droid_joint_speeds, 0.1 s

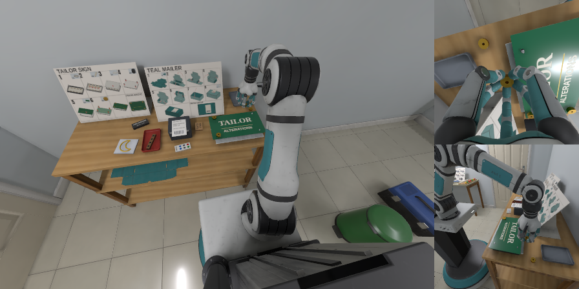R joints 12 32 82 0 66 -124, 655 -129 900, 1 0 -100, -37 93 0, 21, tips 0 -18 146, 18 -6 146, 11 15 146, -10 14 146, -17 -5 147. Torso joints 533. Base. Head -11 55. Camera 13 172 1468, 56 -11 -82, -20 -98 0

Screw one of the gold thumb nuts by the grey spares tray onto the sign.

[0.20, -0.22, 0.34, 0.02, -0.11, -1.95, 0.96, 0.000, 0.000, 0.000, 0.000, 0.000, 0.000, -0.002, -0.009, -0.005, 0.000, 0.000, 0.000, 0.000, 0.000, 0.000, 0.000, 0.000, 0.000, 0.00, 0.00, 0.00]
